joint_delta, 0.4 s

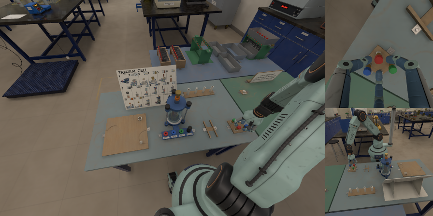R joints 53 33 114 10 30 -71, 262 -362 71, 0 0 -100, 99 17 0, 38, tips 0 -27 146, 24 13 146, -23 14 146. Torso joints 304. Base. Camera 41 198 718, 56 -9 -82, -16 -99 0

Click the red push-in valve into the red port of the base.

R499526501509472491501t500500500i501500500m500500500
